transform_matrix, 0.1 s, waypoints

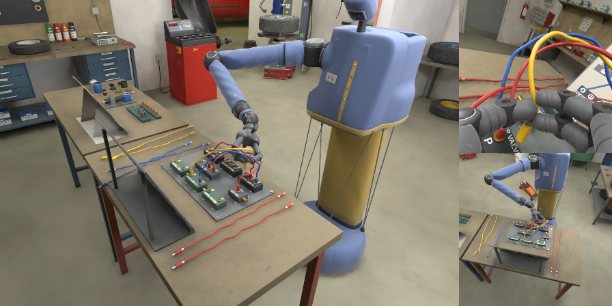R 768 18 131, 68 68 -27, 73 -59 36, 0, tips 0 -10 158, 15 8 160, -15 8 158. Base. Camera 1507 855 830, -53 -68 -51, -79 61 1
matrix: -0.087 0.726 0.682 0.768 0.442 -0.586 0.679 0.018 0.893 0.361 -0.270 0.131; gripper: 0.000; thumb: 0.000 -0.010 0.158; index: 0.015 0.008 0.160; middle: -0.015 0.008 0.158
base: 0.000 0.000 0.000

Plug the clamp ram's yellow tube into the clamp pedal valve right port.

matrix: -0.088 0.725 0.683 0.768 0.441 -0.586 0.679 0.018 0.893 0.361 -0.269 0.117; thumb: 0.000 0.009 0.145; index: 0.015 -0.011 0.149; middle: -0.015 -0.003 0.150
base: -0.001 0.000 0.000
